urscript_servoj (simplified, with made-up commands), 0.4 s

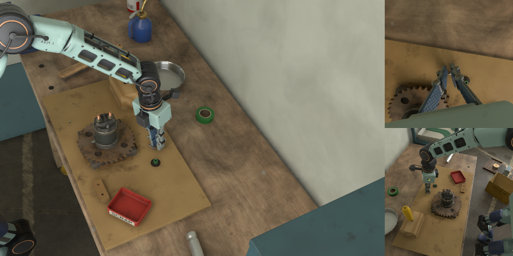R joints -20 42 -28 91 24 46 -41, 607 -3 34, 12 -3 -99, 42 -91 7, 12. Torso joints 356. Camera 225 -786 1125, 35 55 -76, 89 -46 8
servoj([-0.3449, 0.7344, -0.4868, 1.5852, 0.4155, 0.8008, -0.7242])
rq_move(233)
set_torso([0.356])

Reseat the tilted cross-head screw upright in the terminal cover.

sync()
